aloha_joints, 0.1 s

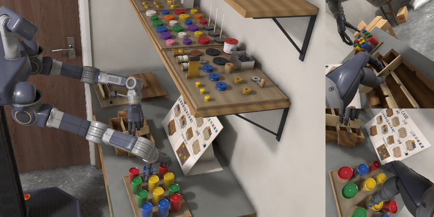R joints 18 73 51 52 -12 -110 -88, 568 -445 947, 0 0 -100, 73 68 0, 96, tips 15 -12 123, 21 106 124, 4 106 125, -13 107 122, -28 104 102. L joints 0 72 -62 52 90 -75 -56, 531 -115 906, -1 -5 -100, 15 99 -5, 17, tips 15 -31 125, 24 -63 125, 7 -63 125, -10 -40 66, -21 -39 60. Torso joints 535. Base. Camera 269 -1533 2026, 23 80 -56, 97 -24 5
[-0.007, 1.249, -1.076, 0.899, 1.570, -1.309, -0.972, 0.17, 0.015, -0.031, 0.125, 0.024, -0.063, 0.125, 0.007, -0.063, 0.125, -0.010, -0.040, 0.066, -0.021, -0.039, 0.060, 0.317, 1.274, 0.886, 0.909, -0.204, -1.918, -1.531, 1.00, 0.015, -0.012, 0.123, 0.021, 0.106, 0.124, 0.004, 0.106, 0.125, -0.013, 0.107, 0.122, -0.028, 0.104, 0.102, 0.535, 0.000, 0.000, 0.000]

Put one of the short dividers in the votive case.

[-0.011, 1.234, -1.078, 0.892, 1.563, -1.296, -0.983, 0.17, 0.015, -0.031, 0.125, 0.024, -0.063, 0.125, 0.007, -0.062, 0.125, -0.010, -0.040, 0.066, -0.021, -0.039, 0.060, 0.317, 1.274, 0.886, 0.909, -0.204, -1.918, -1.532, 1.00, 0.015, -0.012, 0.123, 0.021, 0.106, 0.124, 0.004, 0.106, 0.125, -0.013, 0.107, 0.122, -0.028, 0.104, 0.102, 0.535, 0.000, 0.000, 0.000]
